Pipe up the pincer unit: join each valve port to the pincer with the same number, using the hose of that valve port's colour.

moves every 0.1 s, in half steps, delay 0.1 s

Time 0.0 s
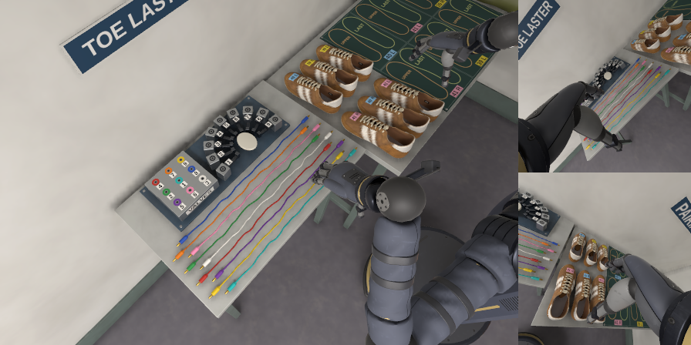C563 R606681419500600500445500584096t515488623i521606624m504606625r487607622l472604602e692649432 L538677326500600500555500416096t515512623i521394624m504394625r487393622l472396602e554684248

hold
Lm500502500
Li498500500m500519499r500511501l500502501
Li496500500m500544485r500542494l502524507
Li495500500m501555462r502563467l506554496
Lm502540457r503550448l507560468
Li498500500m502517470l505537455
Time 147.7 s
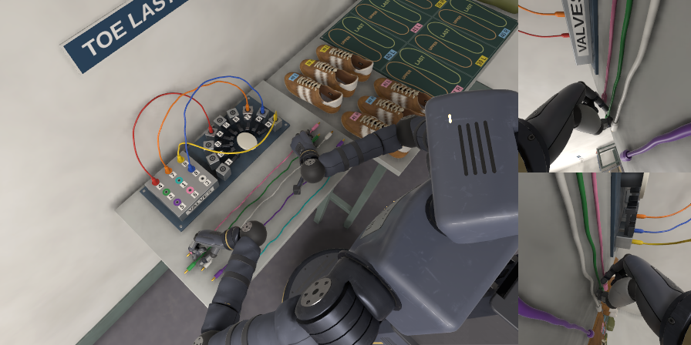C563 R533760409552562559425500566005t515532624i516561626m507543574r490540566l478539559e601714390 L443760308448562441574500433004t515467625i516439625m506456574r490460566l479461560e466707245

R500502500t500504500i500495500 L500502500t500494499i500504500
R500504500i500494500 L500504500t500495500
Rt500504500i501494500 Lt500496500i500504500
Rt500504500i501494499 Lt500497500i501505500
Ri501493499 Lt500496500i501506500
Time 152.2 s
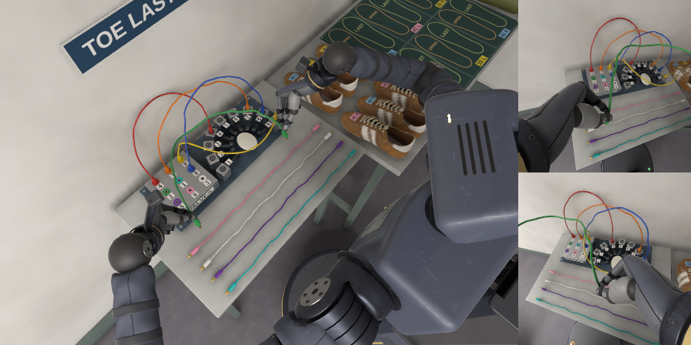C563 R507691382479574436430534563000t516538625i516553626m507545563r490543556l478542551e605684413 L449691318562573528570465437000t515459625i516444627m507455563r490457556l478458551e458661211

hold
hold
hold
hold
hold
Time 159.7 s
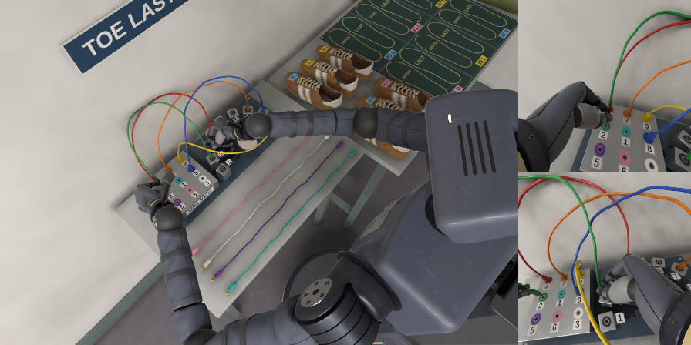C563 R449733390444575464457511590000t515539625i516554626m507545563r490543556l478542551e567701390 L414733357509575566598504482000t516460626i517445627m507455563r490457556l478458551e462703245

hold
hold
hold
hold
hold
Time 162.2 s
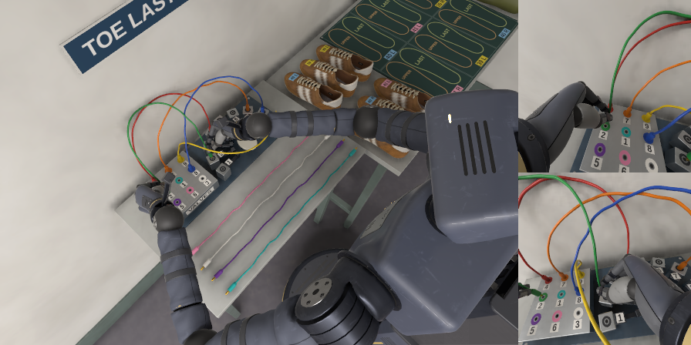C563 R449733390444575464457511590000t515539625i516554626m507545563r490543556l478542551e567701390 L414733357509575566598504482000t516460626i517445627m507455563r490457556l478458551e462703245

hold
hold
hold
hold
hold
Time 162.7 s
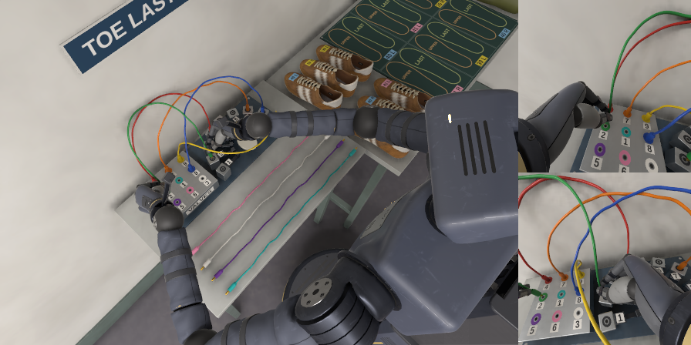C563 R449733390444575464457511590000t515539625i516554626m507545563r490543556l478542551e567701390 L414733357509575566598504482000t516460626i517445627m507455563r490457556l478458551e462703245

hold
hold
hold
hold
hold
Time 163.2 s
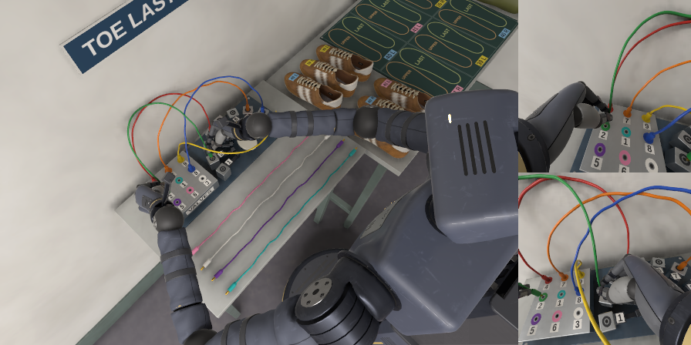C563 R449733390444575464457511590000t515539625i516554626m507545563r490543556l478542551e567701390 L414733357509575566598504482000t516460626i517445627m507455563r490457556l478458551e462703245

hold
hold
hold
hold
hold
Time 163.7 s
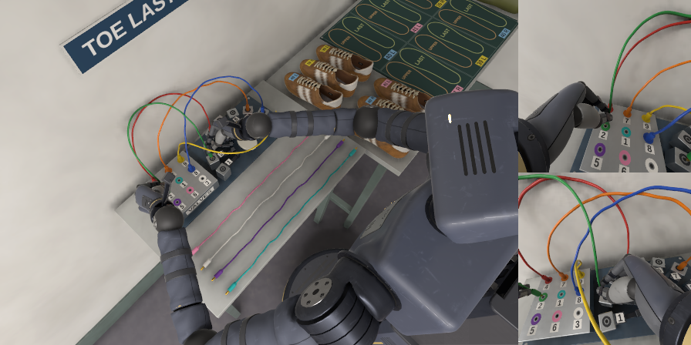C563 R449733390444575464457511590000t515539625i516554626m507545563r490543556l478542551e567701390 L414733357509575566598504482000t516460626i517445627m507455563r490457556l478458551e462703245

hold
hold
hold
hold
hold
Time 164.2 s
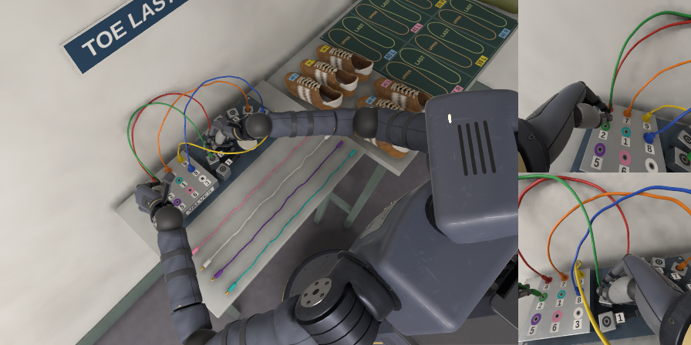C563 R449733390444575464457511590000t515539625i516554626m507545563r490543556l478542551e567701390 L414733357509575566598504482000t516460626i517445627m507455563r490457556l478458551e462703245

hold
hold
hold
hold
hold
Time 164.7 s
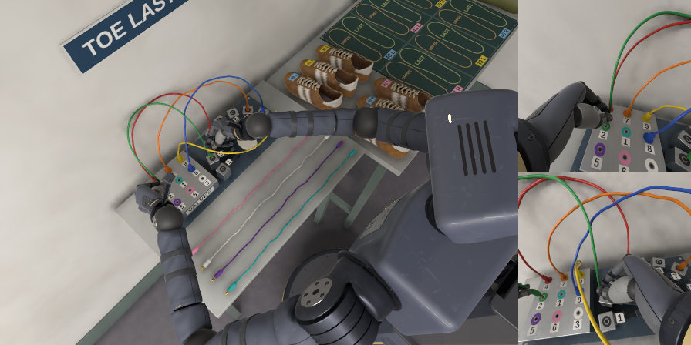C563 R449733390444575464457511590000t515539625i516554626m507545563r490543556l478542551e567701390 L414733357509575566598504482000t516460626i517445627m507455563r490457556l478458551e462703245

hold
hold
hold
hold
hold
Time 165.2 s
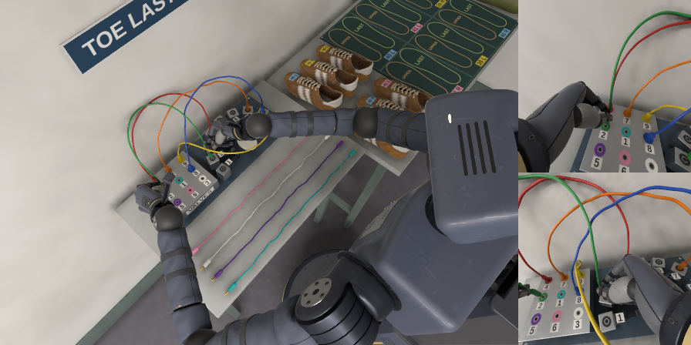C563 R449733390444575464457511590000t515539625i516554626m507545563r490543556l478542551e567701390 L414733357509575566598504482000t516460626i517445627m507455563r490457556l478458551e462703245

hold
hold
hold
hold
hold
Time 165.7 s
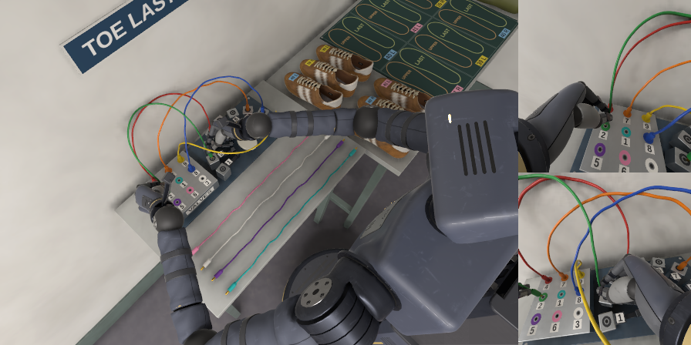C563 R449733390444575464457511590000t515539625i516554626m507545563r490543556l478542551e567701390 L414733357509575566598504482000t516460626i517445627m507455563r490457556l478458551e462703245

hold
hold
hold
hold
hold
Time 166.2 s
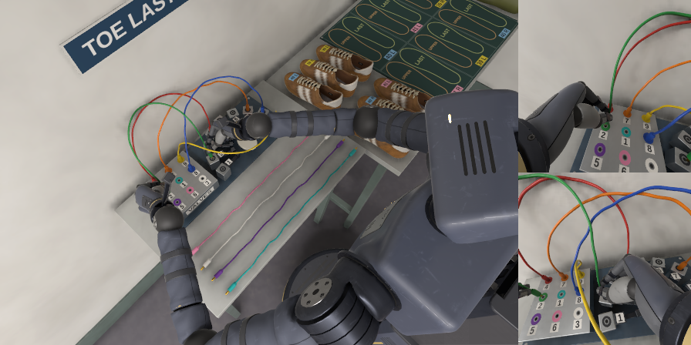C563 R449733390444575464457511590000t515539625i516554626m507545563r490543556l478542551e567701390 L414733357509575566598504482000t516460626i517445627m507455563r490457556l478458551e462703245

hold
hold
hold
hold
hold
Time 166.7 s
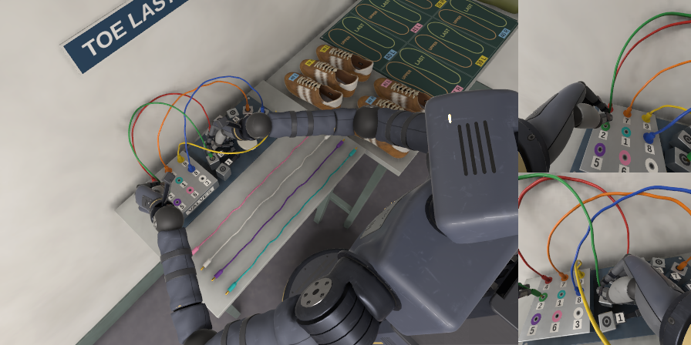C563 R449733390444575464457511590000t515539625i516554626m507545563r490543556l478542551e567701390 L414733357509575566598504482000t516460626i517445627m507455563r490457556l478458551e462703245

hold
hold
hold
hold
hold
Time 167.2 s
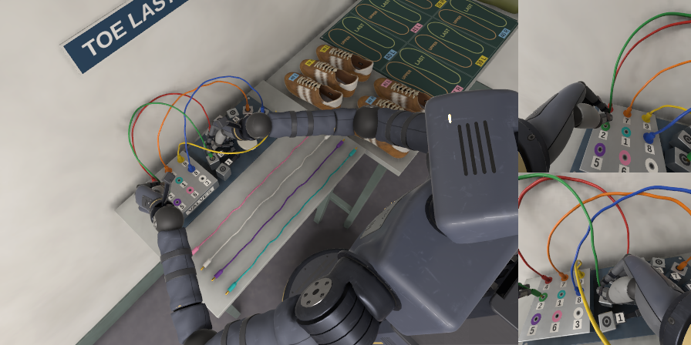C563 R449733390444575464457511590000t515539625i516554626m507545563r490543556l478542551e567701390 L414733357509575566598504482000t516460626i517445627m507455563r490457556l478458551e462703245

hold
hold
hold
hold
hold
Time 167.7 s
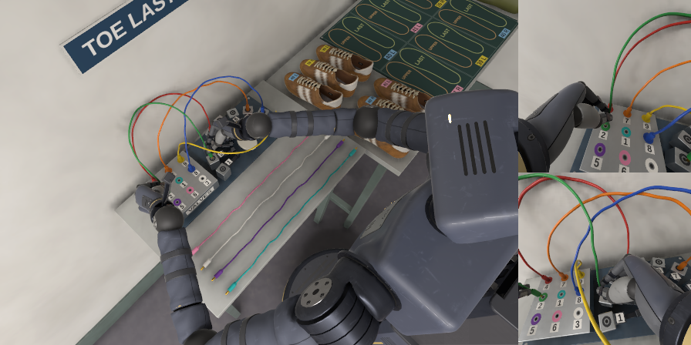C563 R449733390444575464457511590000t515539625i516554626m507545563r490543556l478542551e567701390 L414733357509575566598504482000t516460626i517445627m507455563r490457556l478458551e462703245

hold
hold
hold
hold
hold
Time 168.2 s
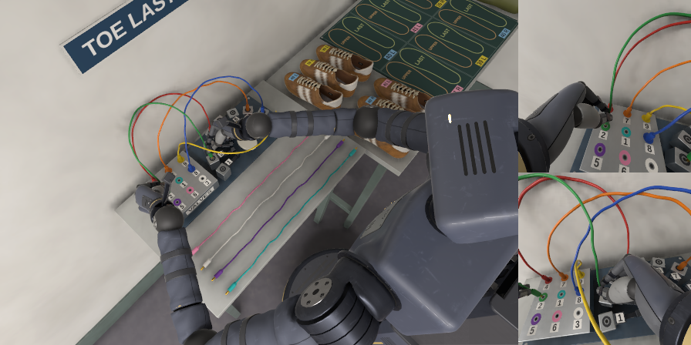C563 R449733390444575464457511590000t515539625i516554626m507545563r490543556l478542551e567701390 L414733357509575566598504482000t516460626i517445627m507455563r490457556l478458551e462703245

hold
hold
hold
hold
hold
